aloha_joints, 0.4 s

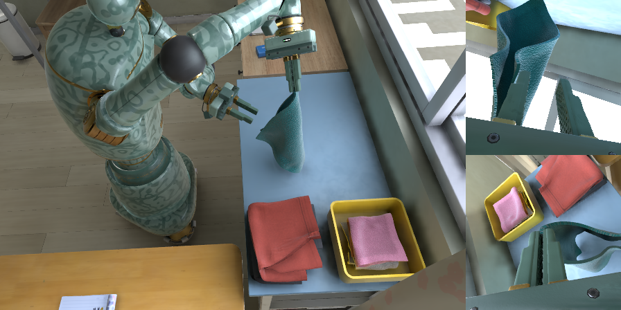R joints 149 8 -125 66 162 -149 28, 597 -228 1139, 8 -70 -71, -91 24 -35, 3. L joints 56 -2 -69 119 13 -99 81, 496 -138 938, 85 -46 -26, 47 88 -2, 30. Torso joints 193. Base. Camera 464 -781 1695, -3 55 -83, 100 -3 -6
[0.975, -0.037, -1.208, 2.069, 0.225, -1.720, 1.405, 0.27, 2.602, 0.147, -2.187, 1.146, 2.827, -2.598, 0.496, 0.02, 0.193, 0.000, 0.000, 0.000]

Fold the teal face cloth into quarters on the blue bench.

[0.985, -0.242, -1.238, 1.840, 0.160, -1.831, 1.506, 0.27, 2.600, 0.144, -2.188, 1.143, 2.828, -2.598, 0.496, 0.02, 0.193, 0.000, 0.000, 0.000]
